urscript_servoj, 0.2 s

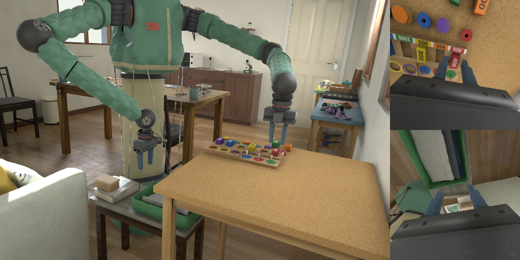R joints 72 45 -122 109 -123 54 45, 567 -224 641, 0 0 -100, 56 -83 0, 60. L joints 70 26 -84 66 74 -80 -16, 953 156 831, 0 1 -100, 83 56 1, 31. Torso joints 758. Base. Camera 1692 -609 1151, -84 47 -28, 47 88 5
servoj([1.2570, 0.7847, -2.1377, 1.9025, -2.1473, 0.9408, 0.7795]) # right
rq_move(117) # right
servoj([1.2237, 0.4547, -1.4602, 1.1538, 1.2890, -1.3970, -0.2706]) # left
rq_move(182) # left
set_torso([0.758])
set_base([0.000, 0.000, 0.0000])

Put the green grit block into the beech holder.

servoj([1.2154, 0.5081, -1.4563, 1.2257, 1.2920, -1.4077, -0.2805]) # left
set_base([0.000, 0.000, -0.0005])
